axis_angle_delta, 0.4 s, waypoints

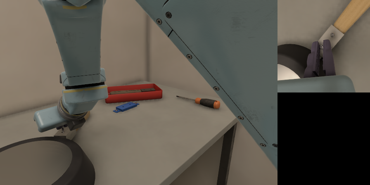R 613 97 58, 72 1 -70, 1 -100 0, 8. Camera 141 272 293, 68 -67 -31, -70 -71 -1

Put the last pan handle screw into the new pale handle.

position: 0.0 0.1 -0.4; gripper: 0.0
